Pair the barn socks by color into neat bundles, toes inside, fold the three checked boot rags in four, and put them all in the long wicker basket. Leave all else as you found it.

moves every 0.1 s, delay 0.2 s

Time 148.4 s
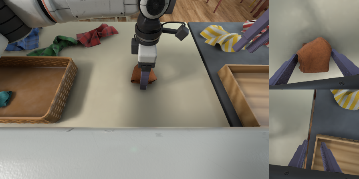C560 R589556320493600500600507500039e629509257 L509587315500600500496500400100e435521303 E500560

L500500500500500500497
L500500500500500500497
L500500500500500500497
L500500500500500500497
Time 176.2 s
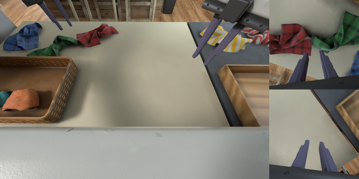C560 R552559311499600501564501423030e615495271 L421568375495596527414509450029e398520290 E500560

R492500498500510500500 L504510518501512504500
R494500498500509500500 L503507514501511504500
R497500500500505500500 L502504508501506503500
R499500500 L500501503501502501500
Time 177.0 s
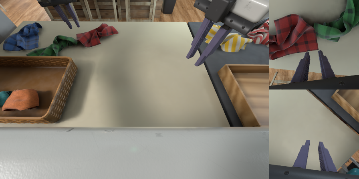C560 R547559311500600500550500413026e612493272 L423574386493595531405503470026e405522295 E500560

L498509502
L497513503500499500500
L497515504500498500500
L497515504
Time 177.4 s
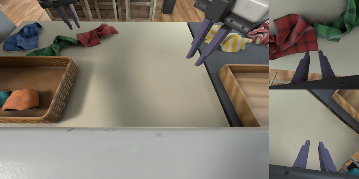C560 R548559311500600500550500413026e612493272 L423576386493595530405503469026e406523295 E500560

L498515503500499500500
L499513501500499500500
L500510500
L500508500
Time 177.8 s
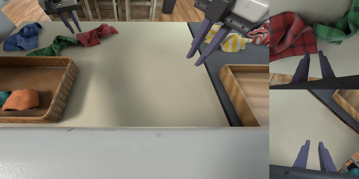C560 R548559311500600500550500413026e612493272 L422583388493595530406503467026e407527296 E500560

L500506500
L500503500
L500502500500500500495
L501502501501500498500
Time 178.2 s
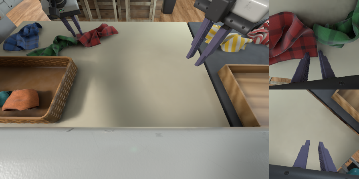C560 R548559311500600500550500413026e612493272 L422586388492595530406503467026e406528295 E500560

L503501501501500497491
L503501501501500497500
L504501501501500496486
L504501501501500496500
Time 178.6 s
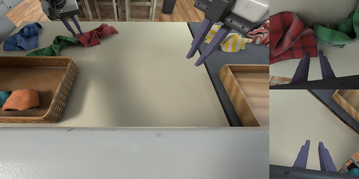C560 R548559311500600500550500413026e612493272 L422586388495595531406506466023e405528295 E500560

L504501501501500496494e495499497
L505501502501500497494
L504502502
hold
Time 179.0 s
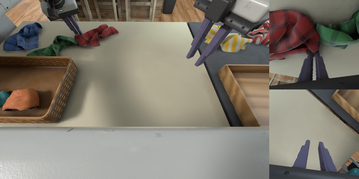C560 R547559311500600500550500413026e612493272 L424586389500594533406512467007e404528294 E500560

hold
hold
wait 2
L501498499498500502500
L503493498497500504500
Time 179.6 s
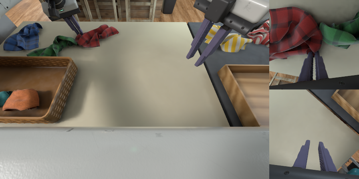C560 R548559311500600500550500413026e612493272 L425586389500594534407512467007e404528294 E500560

L505488498497500505500
L505484498497500505495
L506485498496500505500
L507488497496499504500
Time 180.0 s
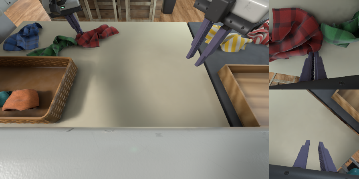C560 R548559311500600500550500413026e612493272 L426582388495595530406506466004e409525297 E500560

L511492495498498502500
L516496494498497500500
L521499492498496498500
L524499491498496498500
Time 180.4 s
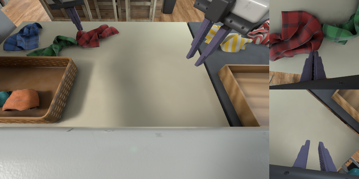C560 R548559311500600500550500413026e612493272 L430577386490596525407500464002e415522299 E500560

L526499490498497498500
L528499490498497498500
L529499489498496498500
L529499488498496498500e508496502
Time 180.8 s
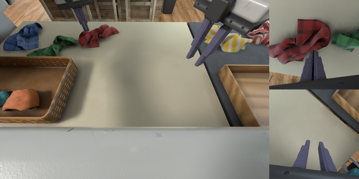C560 R548559311500600500550500413026e612493272 L441577383492597522409502459002e418522300 E500560

L528499487498496498500
L525499487498496498500
L523500487498497497500
L521500486498496497500
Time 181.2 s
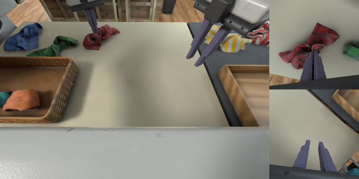C560 R548559311500600500550500413026e612493272 L453577377493598519411503454002e421522300 E500560

L516500483497494498500
L511501480496493499500
L509502477496493498500
L509502474497493498500
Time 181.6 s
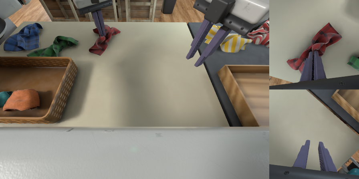C560 R548559311500600500550500413026e612493272 L462577370495599515415504447002e421522300 E500560

L509502473496492498500e489500496
L509503472496492499500
L508502473496492499500
L507503473496493498500
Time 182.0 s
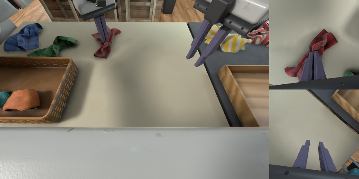C560 R548559311500600500550500413026e612493272 L466577359496599510422504438002e416523299 E500560

L506502475495493498500
L506502478496492498500
L505502483496492498500
L503502487496493499500
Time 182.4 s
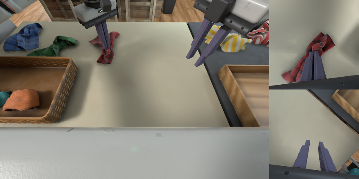C560 R548559311500600500550500413026e612493272 L469578348498600504430502429002e413525298 E500560

L502501493497496499500
hold
hold
L500500500
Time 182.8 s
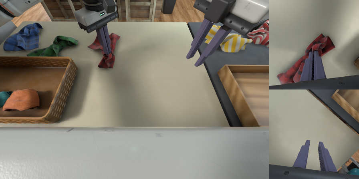C560 R548559311500600500550500413026e612493272 L470579343500600500436500424002e412526298 E500560

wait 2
R496501501 L497497501500497498500
R491502502 L494493501500495496500
R486503503 L491490502500494495500
R484503504 L490488502499494496500
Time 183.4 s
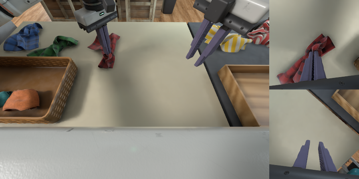C560 R546559311500600500550500413026e611493274 L469578343502600500438501422002e410526297 E500560

R483504504 L488486502499494496500
R481504505500501500500 L487486503500494495500
R478504506500503501500 L486487503500495495500
R476505506500506502500e482496511 L485490503499494496500
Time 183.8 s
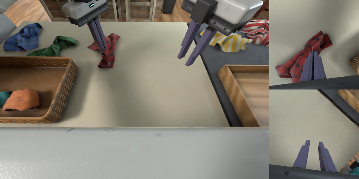C560 R539561313500600500550500413026e605492279 L464572344509600500445505416002e405525294 E500560

R473507507499508502500e480496511 L484492503498492495500
R470507508499508502500 L482493503498490494500e485499491
R468508509500507502500 L479495504497489493500e483499489
R467508509500507503500 L479495504497489493500
